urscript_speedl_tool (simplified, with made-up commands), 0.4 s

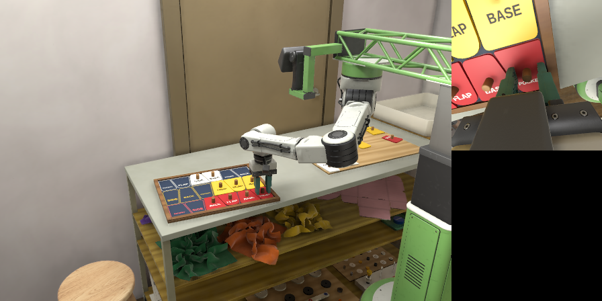R 121 734 1321, 0 100 0, 98 0 22, 33. Base. Camera 762, -1 39 92, 100 3 0

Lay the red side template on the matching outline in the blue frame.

speedl(in_tool([0.011, 0.006, -0.055, 0.00, 0.00, 0.00]), a=5)
rq_move(165)
set_base([0.000, 0.000, 0.000])
